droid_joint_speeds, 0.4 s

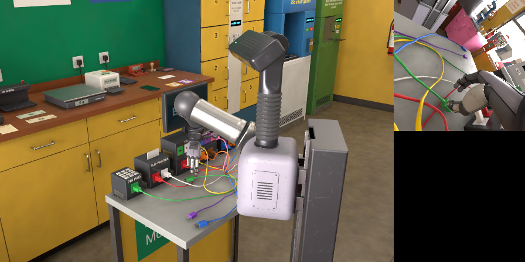R joints 117 1 -60 103 -115 95 -6, 338 -343 905, 5 3 -100, -9 100 2, 28, tips 12 19 104, 20 60 105, 5 60 105, -8 34 55. Torso joints 742. Base. Camera 21 1026 1617, 20 -91 -36, -98 -22 -1

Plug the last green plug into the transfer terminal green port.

[-0.11, 0.06, 0.10, -0.06, 0.18, -0.14, 0.03, 0.65, 0.000, 0.000, 0.000, 0.000, 0.000, 0.000, 0.000, 0.000, 0.000, 0.000, 0.000, 0.000, 0.000, 0.000, 0.000, 0.000]
